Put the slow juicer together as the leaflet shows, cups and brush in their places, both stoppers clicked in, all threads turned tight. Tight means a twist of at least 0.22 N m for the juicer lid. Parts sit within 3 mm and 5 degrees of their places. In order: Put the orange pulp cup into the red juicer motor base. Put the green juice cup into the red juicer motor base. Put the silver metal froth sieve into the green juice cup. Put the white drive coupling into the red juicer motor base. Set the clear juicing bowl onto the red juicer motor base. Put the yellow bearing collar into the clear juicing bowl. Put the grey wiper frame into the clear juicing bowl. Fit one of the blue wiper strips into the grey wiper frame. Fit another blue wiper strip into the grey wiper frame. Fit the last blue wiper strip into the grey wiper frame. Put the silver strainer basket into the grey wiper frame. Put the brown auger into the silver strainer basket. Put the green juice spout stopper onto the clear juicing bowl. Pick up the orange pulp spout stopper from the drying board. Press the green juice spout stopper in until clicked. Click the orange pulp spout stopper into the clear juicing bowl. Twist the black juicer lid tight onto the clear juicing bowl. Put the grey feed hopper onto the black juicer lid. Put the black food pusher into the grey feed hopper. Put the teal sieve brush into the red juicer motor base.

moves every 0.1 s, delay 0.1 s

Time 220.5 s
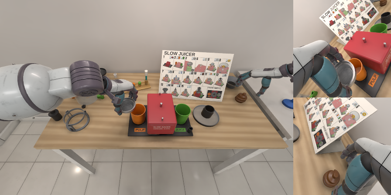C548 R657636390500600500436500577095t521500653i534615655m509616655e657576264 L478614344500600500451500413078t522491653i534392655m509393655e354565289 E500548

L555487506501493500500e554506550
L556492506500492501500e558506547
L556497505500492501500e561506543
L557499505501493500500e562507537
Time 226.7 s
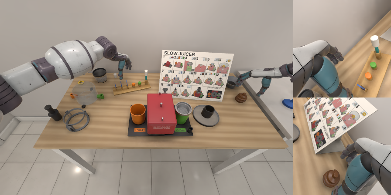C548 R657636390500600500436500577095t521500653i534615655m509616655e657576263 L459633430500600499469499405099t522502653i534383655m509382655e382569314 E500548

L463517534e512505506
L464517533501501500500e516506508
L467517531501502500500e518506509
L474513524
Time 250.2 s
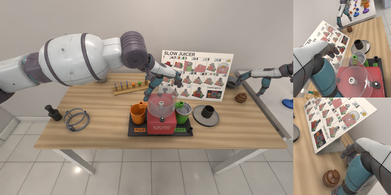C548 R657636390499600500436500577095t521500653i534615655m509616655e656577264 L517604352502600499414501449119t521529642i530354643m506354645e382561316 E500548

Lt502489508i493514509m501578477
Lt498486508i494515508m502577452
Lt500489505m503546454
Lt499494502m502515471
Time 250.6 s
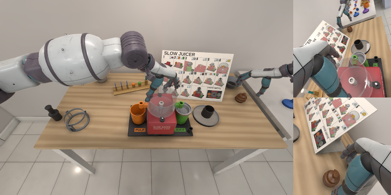C548 R657636390499600500436500577095t521500653i534615655m509616655e656577264 L517604352502600499414501449101t522520650i523366651m507430623e382561316 E500548

Li499501500m501504489
hold
L498500501t500493501i500501500
L490500506500499500500t500490502i500504502
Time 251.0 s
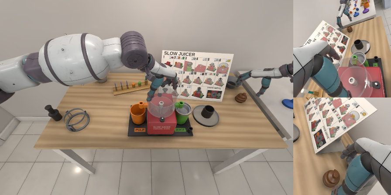C548 R657636390499600500436500577095t521500653i534615655m509616655e656576264 L517604352502600499414501449085t521514652i522371653m509446594e382561316 E500548

L479500512500498500500t500488501i500507502
L466500519500497500500t500489500i500510501
L456500524500496500500t500489500i500511501e471494480
L451501527500495500500t500489500i500510500e470493478
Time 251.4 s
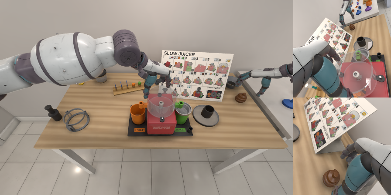C548 R657636390499600500436500577095t521500653i534615655m509616655e656577264 L509604357502600499416501446068t522500653i522379655m509446593e376560312 E500548

L451503528499495500500t500491499i500510500e473496478
L451505528499495500500t500490493i499510499e476498478
L451507528500495500500t502489486i500511494e478499479
L452510527500495501500t502490483i501510488e480500480
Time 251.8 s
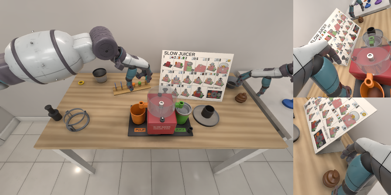C548 R657636390499600500436500577095t521500653i534615655m509616655e657576264 L488605368502600499420501440048t522487652i522392654m509446593e364558303 E500548

L453513526500495501500t501495489i502510484e483501482
L453514527501495501500t500497493i501503492e485501483
L453518526500495500500t500499497i501503493e487503484
L453517527500495500500t501496498i500501502m500500499
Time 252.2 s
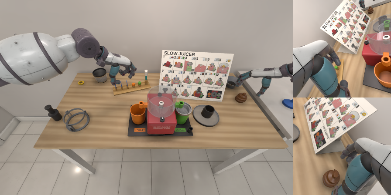C548 R657636390499600500436500577095t521500653i534615655m509616655e657576264 L467610380501600499424500435031t524477635i524406639m509446593e357559294 E500548

L453518526500495501500t500500499i500501498m500499500
L454518526501495501500t500500502i500502499m500500499
L453517526501495501500t500496501i501506497m500500497
L453518526500495501500t500501499i500500498m500501500e495502493
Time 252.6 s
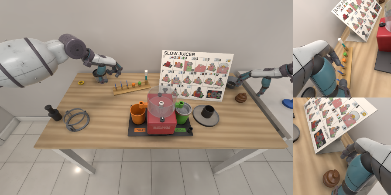C548 R657636390499600500436500577095t521500653i534615655m509616655e657576264 L447617391501600499429500429029t524476634i524407638m509445593e353561289 E500548

L454518527500495500500t500498500i500501500e497501496
L454517527501495500500t500502499i500498499m500500502
L453517526501495501500t500502500i500499499
L453517526501495501500i500498499
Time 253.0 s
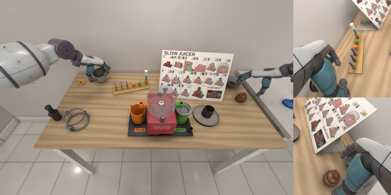C548 R657636390499600500436500577095t521500653i534615655m509616655e657576264 L426625403501600499435500424026t524474634i524409636m509446593e352562287 E500548

L454518526500495501500
L454518527500495501500e507504507
L454518527501495501500e508504508
L453517526501495501500e510507510
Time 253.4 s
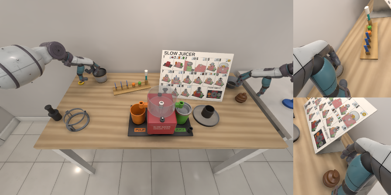C548 R657636390500600500436500577095t521500653i534615655m509616655e657576264 L406632414501600499440499420029t524476634i524407635m509446593e354565289 E500548

L454518525501495501500e513509513
L454518527501495501500e517508516
L456518526501495501500
L464523521501496501500
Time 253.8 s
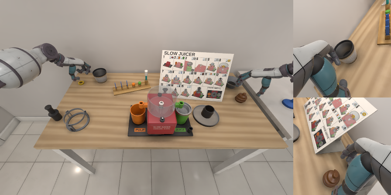C548 R657636390500600500436500577095t521500653i534615655m509616655e657576264 L386640425501600499446500416030t524476634i524407635m509446593e360569295 E500548

L475527515501497501500
L488528508
L497525503
L500514500
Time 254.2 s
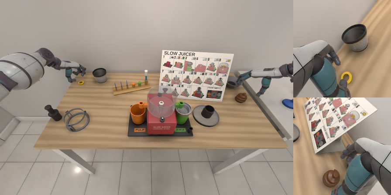C548 R657636390500600500436500577095t521500653i534615655m509616655e657576263 L374651432501600500450500414030t524476634i524407635m509446593e369574302 E500548

L501505500
hold
hold
hold
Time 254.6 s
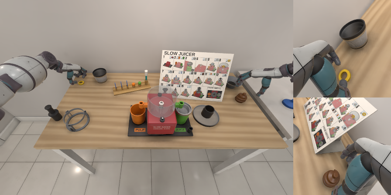C548 R657636390499600500436500577095t521500653i534615655m509616655e657576264 L374655432500600500450500413030t524476634i524407635m509446593e371576303 E500548

hold
L498507501
L497512502
L498513501
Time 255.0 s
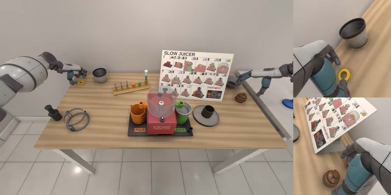C548 R657636390499600500436500577095t521500653i534615655m509616655e657576264 L373656432500600500450500413030t524476634i524407635m509446593e371577303 E500548

L498509501
L499508500
L500508500
L500509500
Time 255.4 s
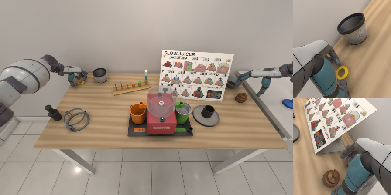C548 R657636390499600500436500577095t521500653i534615655m509616655e657576264 L373661432500600500450500414030t524476634i524407635m509446593e374579305 E500548

L500508500
L500505500
hold
hold
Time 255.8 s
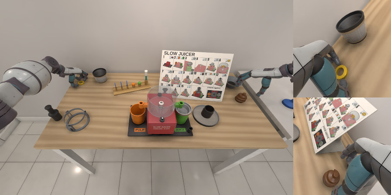C548 R657636390499600500436500577095t521500653i534615655m509616655e656576264 L373662433500600501450501413029t524476634i525408635m509446593e376580306 E500548

hold
Lt500497500i500503501
Lt501493500i501507501
Lt500490500i501510501
Lt500495500i500501500
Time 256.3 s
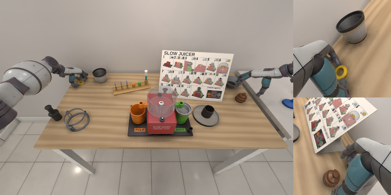C548 R657636390499600500436500577095t521500653i534615655m509616655e656576264 L373662433500600501450501413023t524472634i525412635m509446593e376580305 E500548

Lt500499499i500500499m500500499
Lt500498498i500502499m500501496
L500501500
L500497500t501497499i501505500m500500496
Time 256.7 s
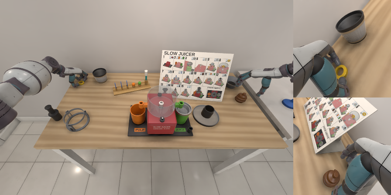C548 R657636390499600500436500577095t521500653i534615655m509616655e656576264 L373663433500600501450501413020t524470633i525412634m509446591e376580305 E500548

L500493499t501496499m500500496
L499489500i501505499m500500496e493491499
L500481500m500500496e490487497
L501470499m500500496
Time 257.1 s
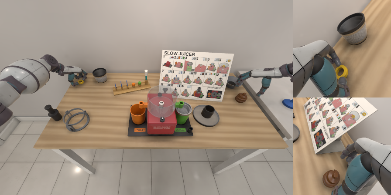C548 R657636390499600500436500577095t521500653i534615655m509616655e657576264 L373659432500600500450500413020t524470633i526414635m509446586e374578305 E500548

L509464495t500495499m500500496
L519465488499501500500
L531469482499503500500m500499497
L538475478500503500500
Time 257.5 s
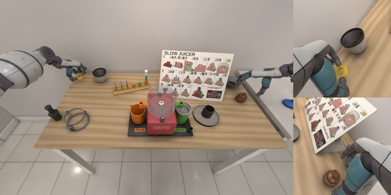C548 R657636390499600500436500577095t521500653i534615655m509616655e657576264 L379644429499600500449500414020t524470633i526414635m509446581e365572299 E500548

L543482475500503499500e479488481
L546487474499504499500m500499499
L547493474499504499500
L548499474499504499500
